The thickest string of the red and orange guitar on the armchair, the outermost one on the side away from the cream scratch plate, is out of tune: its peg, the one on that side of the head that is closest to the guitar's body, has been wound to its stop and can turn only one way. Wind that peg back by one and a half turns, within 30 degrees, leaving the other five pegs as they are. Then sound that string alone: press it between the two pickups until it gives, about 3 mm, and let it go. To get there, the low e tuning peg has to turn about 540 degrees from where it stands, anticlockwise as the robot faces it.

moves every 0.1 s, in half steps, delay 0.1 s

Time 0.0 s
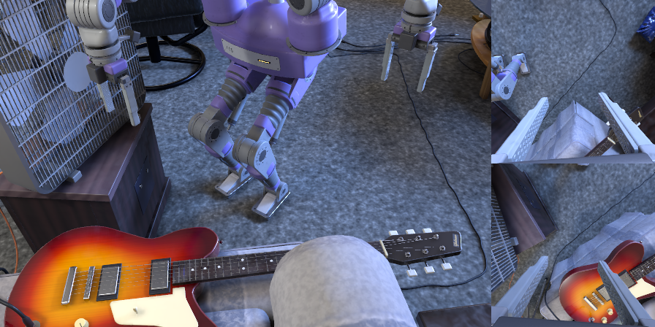C542 R429638446500600500578500437080e455549544 L594639473500600500578500437080e536522533

hold
R500506500 L500506500
R500520500e500518500 L500518500e498518499
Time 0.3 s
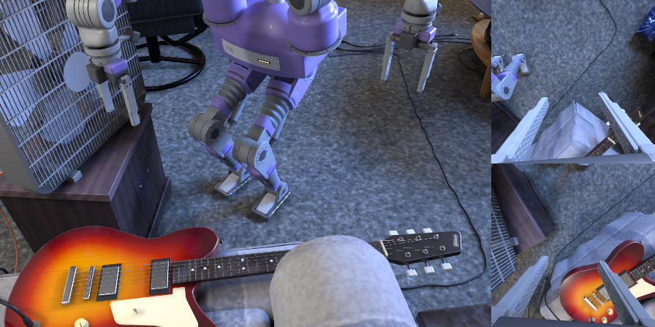C542 R429638446500600500578500437080e455549544 L594639473500600500578500437080e536522533

R500536500e498536499 L500534500e495536498
R500548500e498546499 L500546500e495546496
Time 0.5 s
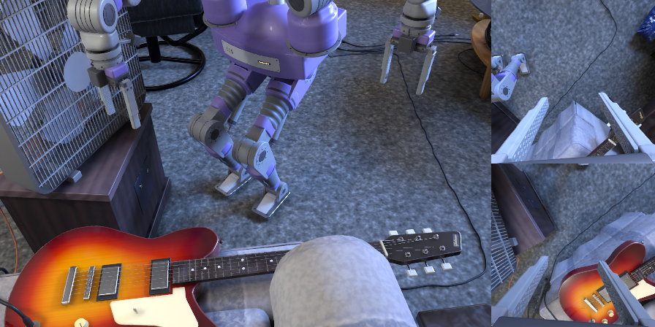C542 R429641446500600500578500437080e455551544 L594642473500600500578500437080e537524533

R500550500e496544498 L500550500e498546490
R500550500e496544498 L501550498e495546491
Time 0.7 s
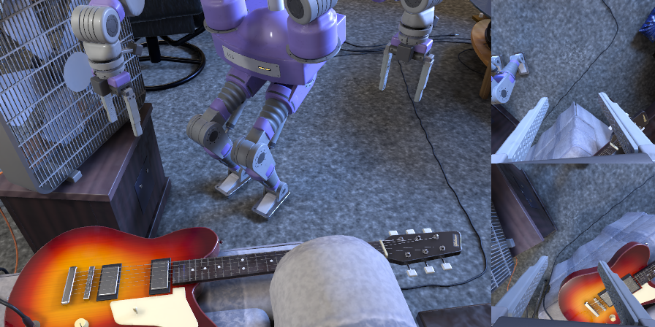C542 R429648446500600500578500437080e454558544 L594649473500600500578500437080e536531532

R500544500e496544498 L500544500e492546494
R500540500e496542500 L500542500e488548497
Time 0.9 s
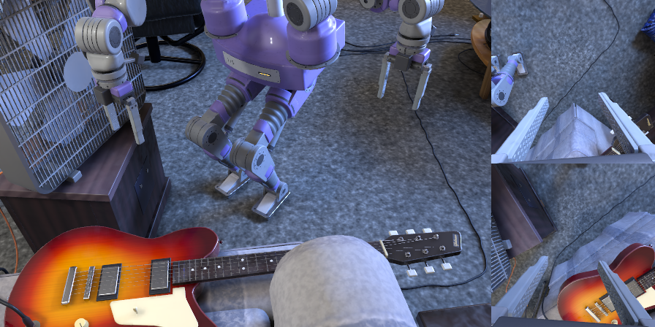C542 R429653446500600500578500437080e454563544 L594654473500600500578500437080e535537531

R500532500e497540501 L500534500e485546500
R500518500e498530504 L500520500e482538505
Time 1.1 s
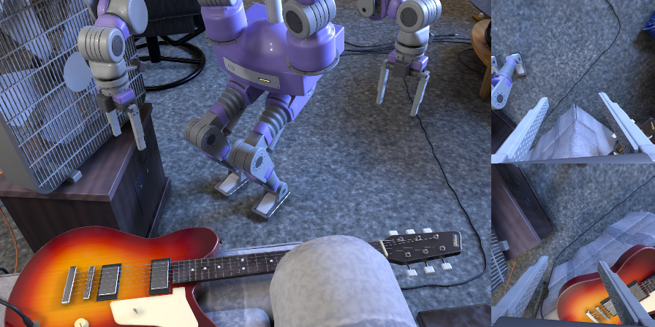C542 R429657446500600500578500437080e454567544 L594659473500600500578500437080e534542531

R500504500
hold
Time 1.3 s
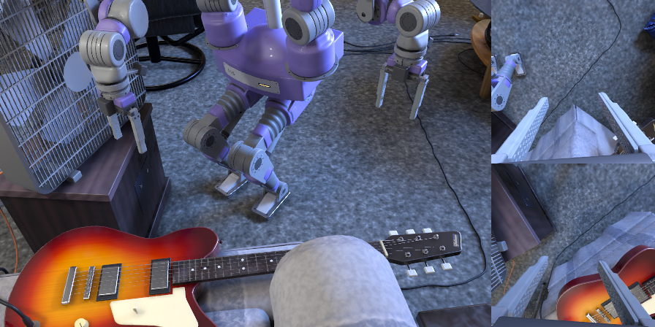C542 R429658446500600500578500437080e454569544 L594659473500600500578500437080e532544531

hold
hold
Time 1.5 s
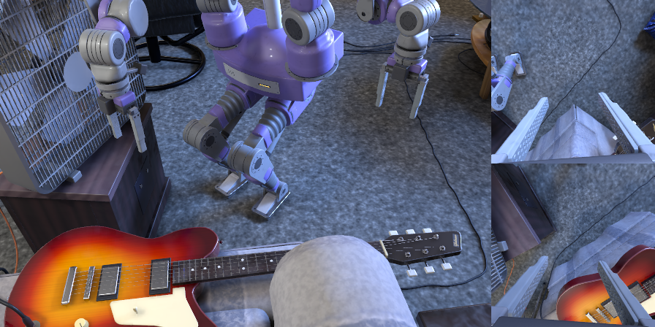C542 R429657446500600500578500437080e454569544 L594659473500600500578500437080e532544532

R500502500
L496502494499498497460
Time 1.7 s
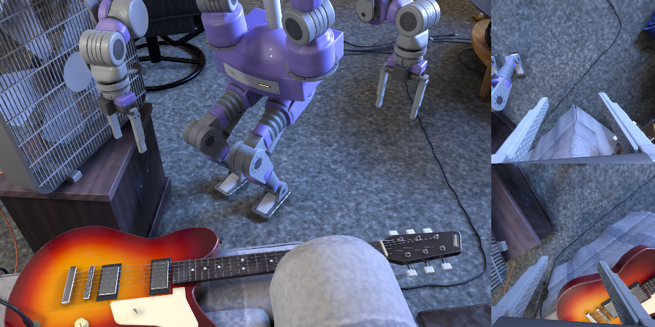C542 R429657446500600500578500437080e454569544 L594659473500600500578500437080e532544532

L491508481496496494460
L483516464491492485460
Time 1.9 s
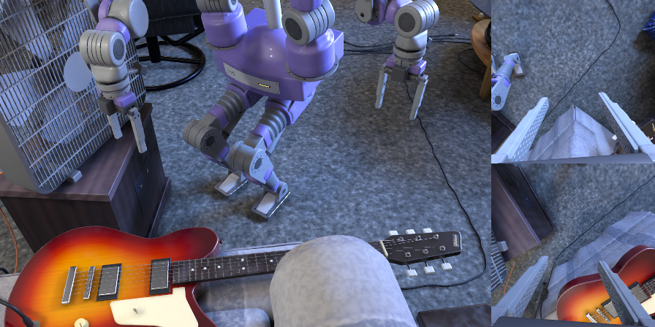C542 R429657446500600500578500437080e454569544 L593660471502600499579498438067e532544532

L477524444486486476461
L470530430484484473500
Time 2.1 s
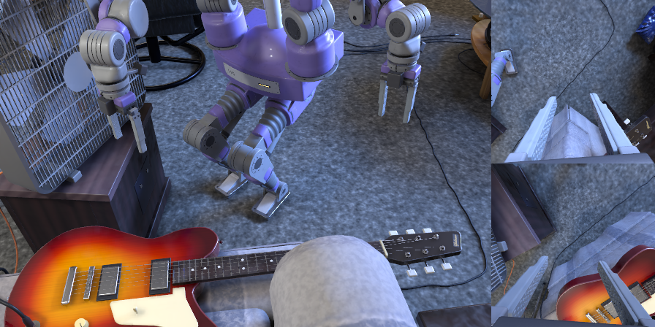C542 R429657446500600500578500437080e454569544 L591662467508600496580491441045e532544532

L466534419483482470500
L465536416482480468500
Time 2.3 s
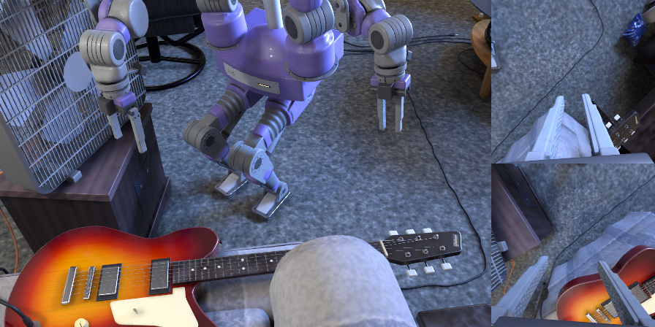C542 R429657446500600500578500437080e454569544 L588665459520598491582479447028e532544532

L465536416480480467500
L467536417479480469500
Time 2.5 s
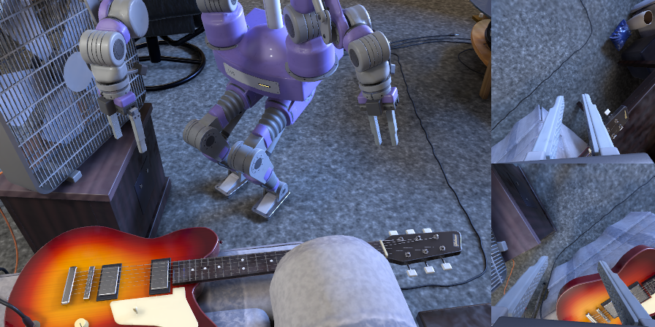C542 R429657446500600500578500437080e454569544 L583670447536592485582461458028e534546523

L469536418479480469500
L469538418482480468500
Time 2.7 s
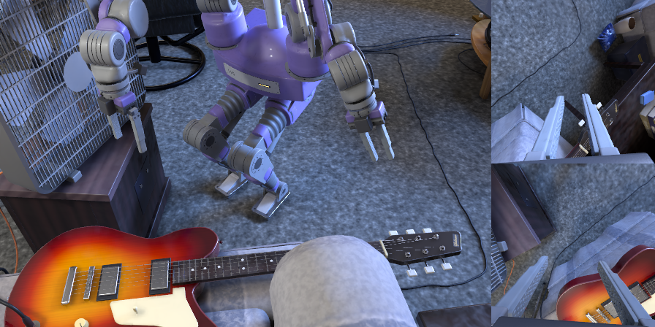C542 R429657446500600500578500437080e454569544 L581673440545587482580451465028e534547519

L470538421482480468500
L473540420480480467500
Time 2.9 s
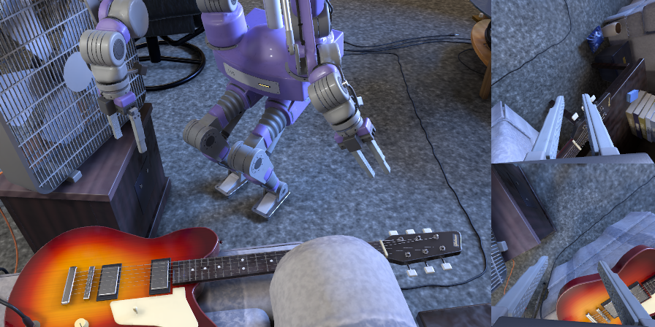C542 R429657446500600500578500437080e454569544 L577677431557580481575439474028e533552508

L474540420480480467500
L480544423481480469500
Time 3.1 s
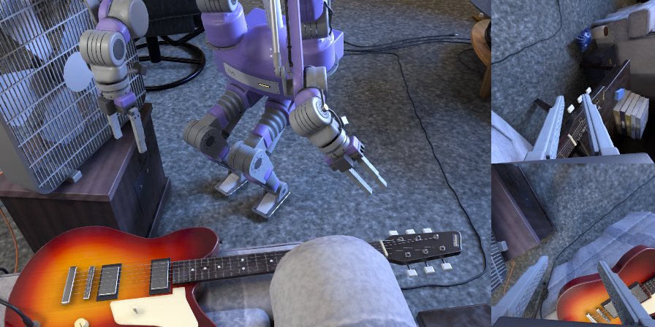C542 R429657446500600500578500437080e454569544 L574682423569570480568429485028e530560497

L489546432483480470500
L499544445485484474500
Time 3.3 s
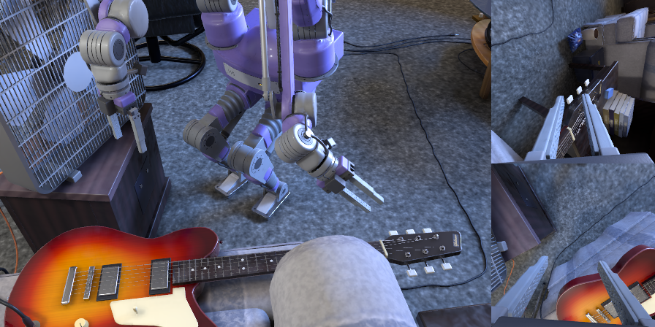C542 R429658446500600500578500437080e454569544 L573687414578560481560420495028e527570486

L507536466489490482500
L511524485494494489500
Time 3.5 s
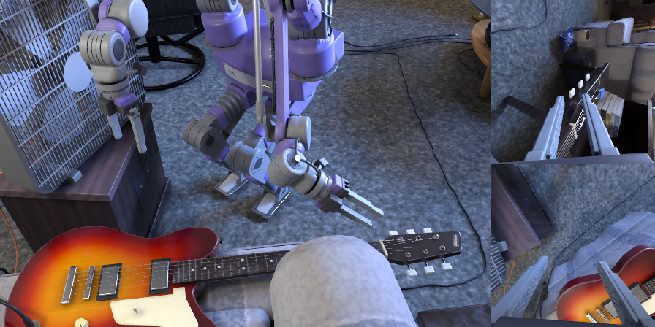C542 R429658446500600500578500437080e454569544 L573691409584551482553415503028e525580478

L507510494
hold
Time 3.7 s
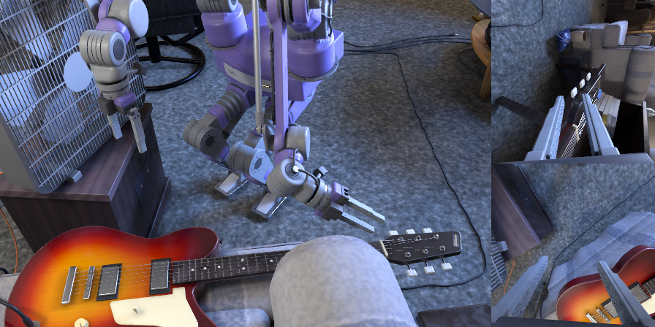C542 R429658446500600500578500437080e454569544 L574694408586548483549413505028e524586475

hold
L515506496
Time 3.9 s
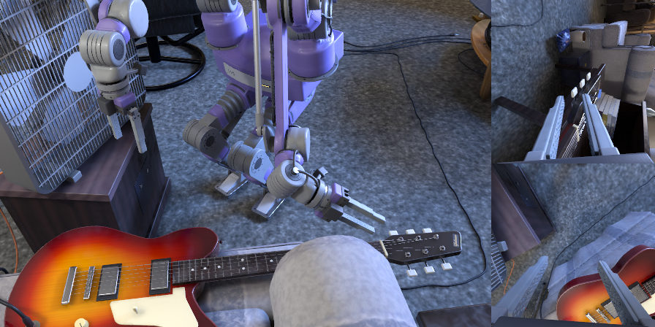C542 R429658446500600500578500437080e454569544 L574693408586548483549413505028e524586475

L529514493
L535518491
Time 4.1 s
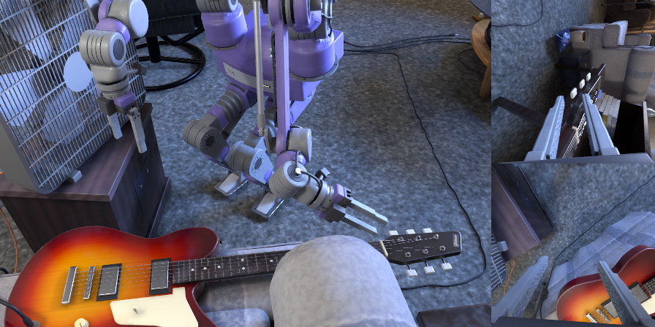C542 R429658446500600500578500437080e454569544 L576694407586548483549413505028e525587474

L532518492
L524514495
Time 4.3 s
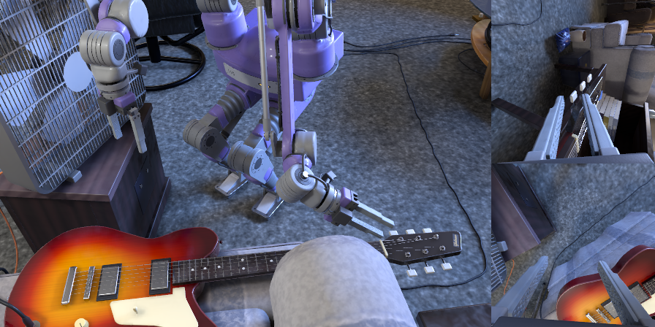C542 R429658446500600500578500437080e454569544 L580696406586548483550413505028e527588473

L520510496
L512506497
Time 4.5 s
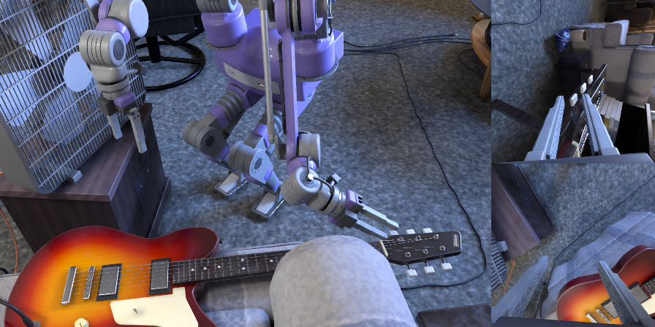C542 R429658446500600500578500437080e454569544 L583698406586548483550413505028e528590472

L507504499
hold
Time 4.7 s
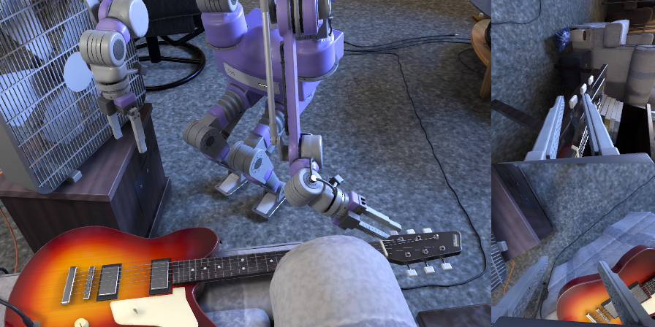C542 R429658446500600500578500437080e454569544 L584699405586548483550413505028e529591471

hold
L500500500500500500478
hold
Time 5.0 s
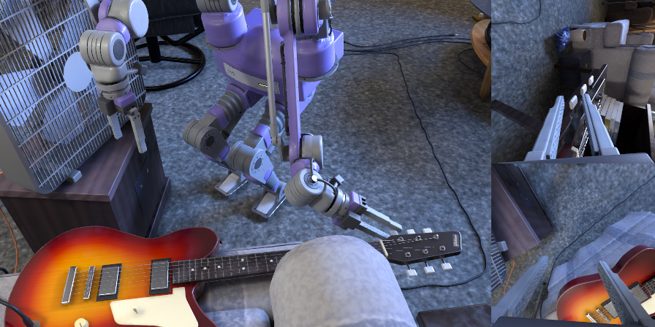C542 R429658446500600500578500437080e454569544 L584699405586548483550413505028e529591471

hold
hold
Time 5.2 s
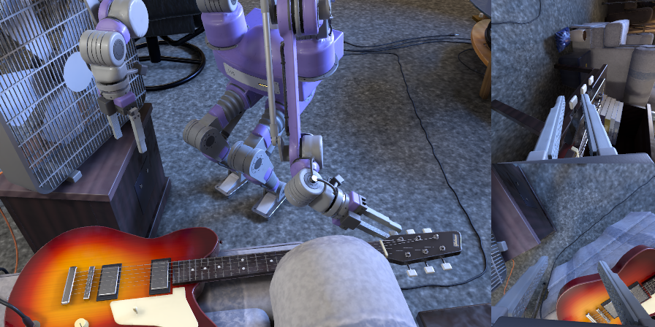C542 R429658446500600500578500437080e454569544 L584699405586548483550413505012e529591471

hold
L500502500500500500497
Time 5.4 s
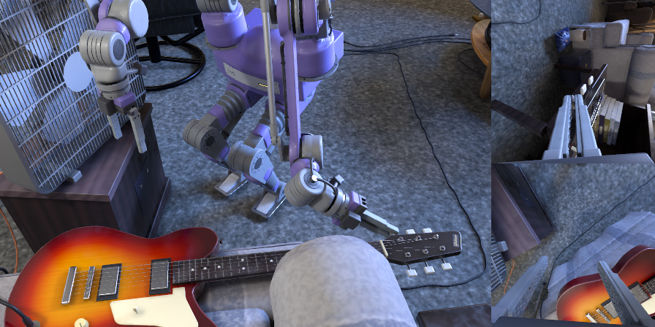C542 R429658446500600500578500437080e454569544 L584698405586548483550413505005e529591471

hold
hold
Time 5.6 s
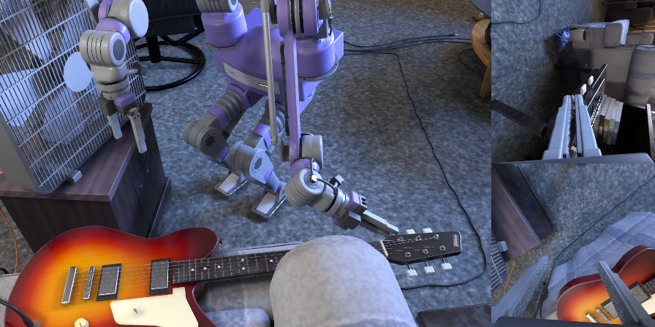C542 R429658446500600500578500437080e454569544 L584698405586548483549413505005e529591471

L500502500500500511505
L500502500498500523500
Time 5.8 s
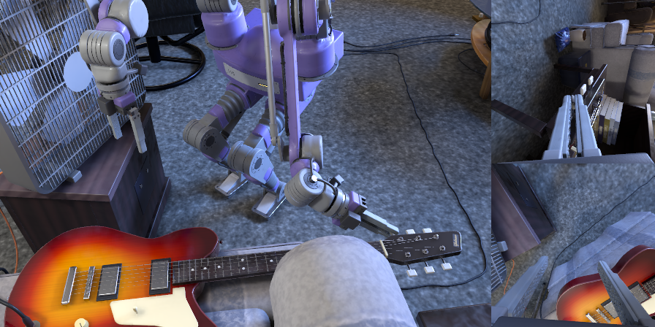C542 R429658446500600500578500437080e454569544 L584698405586548483549413505005e529591471

L498502499496500538500
L498504499496500549500
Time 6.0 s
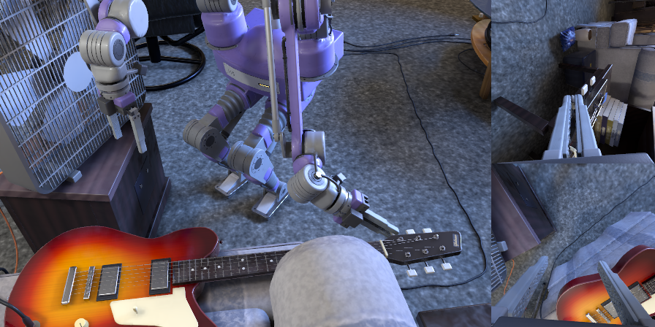C542 R429658446500600500578500437080e454569544 L584699405580558482560420506005e532584474

L498504499494500557500
L497504501494500561500
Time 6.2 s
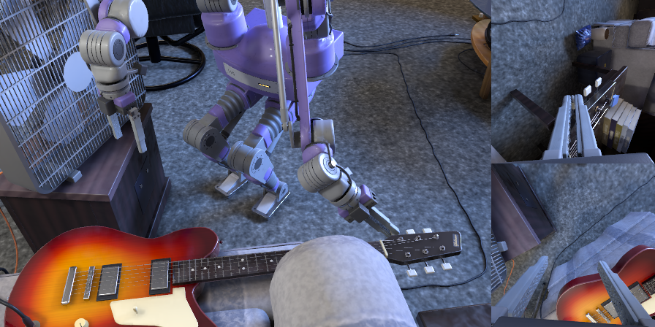C542 R429658446500600500578500437080e454569544 L584699405570569481571430507006e533580476

L497504501494500563500
L497504501494498563500
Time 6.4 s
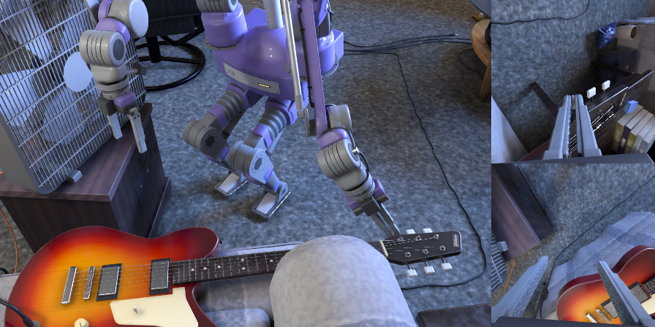C542 R429658446500600500578500437080e454569544 L583699405552583480585448508006e538574480

L497504501494498561500
L497504501494500561500
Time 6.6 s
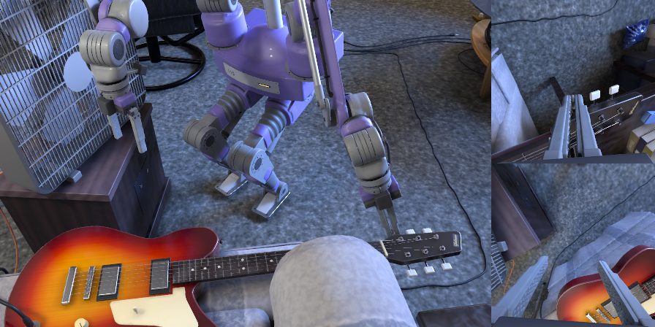C542 R429658446500600500578500437080e454569544 L583699405525594477597477510006e546570484

L497504501494500561500
L496504500494498561500
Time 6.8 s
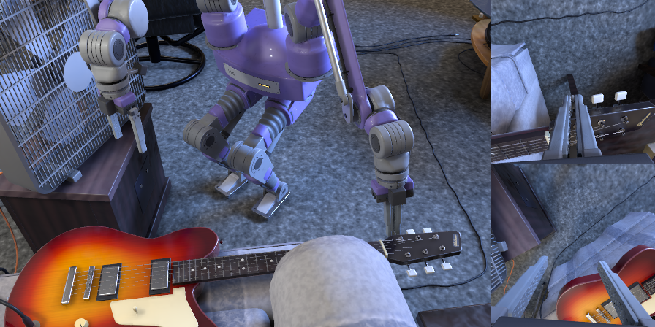C542 R429658446500600500578500437080e454569544 L583699405508596475599495510006e549570484

L496502500496500557500
L496502500496500553500
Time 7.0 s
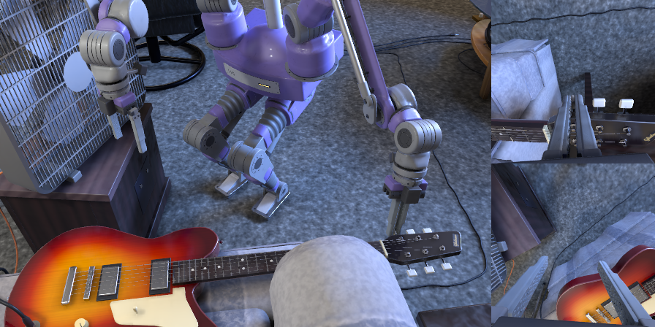C542 R429658446500600500578500437080e454569544 L582699405485595472598518510006e556572483

L497502501497500540500
L497502501498500528512
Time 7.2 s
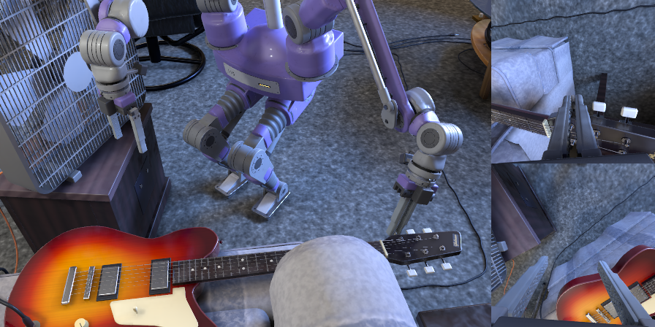C542 R429658446500600500578500437080e454569544 L582699405466589470592538509006e562576481

L497502501499500513500
hold
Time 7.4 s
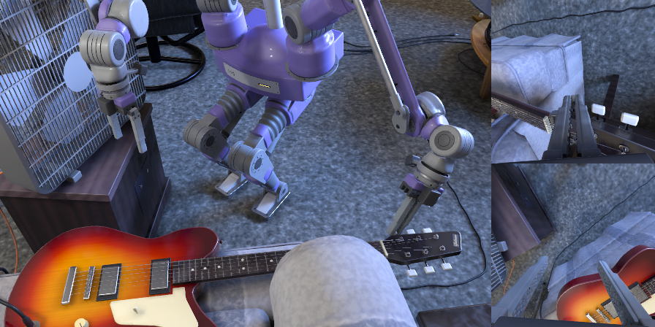C542 R429658446500600500578500437080e454569544 L582699405456584469587549509006e566579480

L500502500500500500500
L503502499501500498500
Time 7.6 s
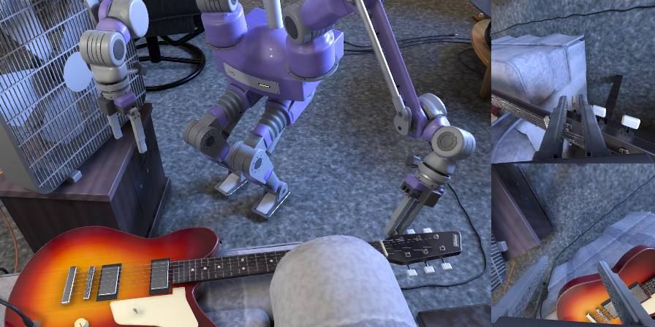C542 R429658446500600500578500437080e454569544 L582699405455584469586550509018e567580480

L503502499502500490500
L500500500503500479500
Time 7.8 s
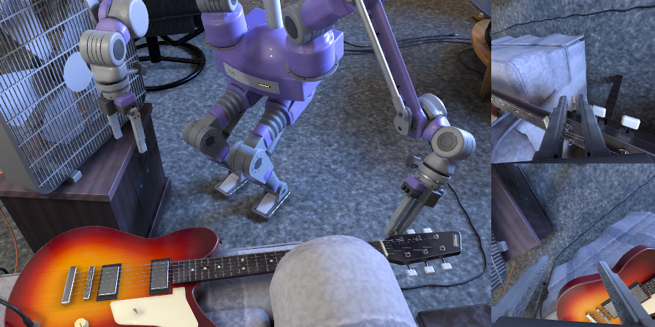C542 R429658446500600500578500437080e454569544 L582699405456584469587549509018e566579480

L499500502503500464500
L502502501505500450510
